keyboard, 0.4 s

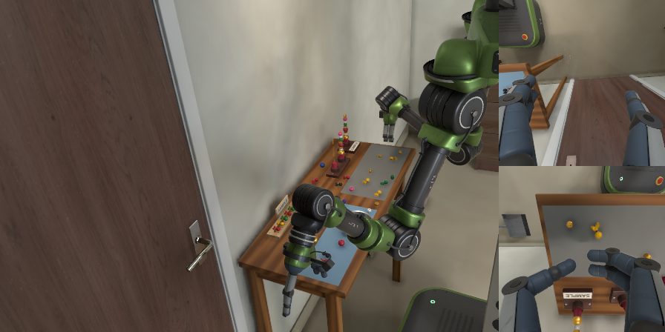R 472 997 1753, -1 100 0, -42 0 -91, 15, tips 0 -16 129, 12 16 131, -12 15 131. L 10 843 795, 0 100 0, -64 0 -77, 126, tips 0 75 145, 12 -74 147, -12 -74 147. Base. Camera 1880, -8 51 86, 99 15 0

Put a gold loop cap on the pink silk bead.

R> d27 f29 w3 e6
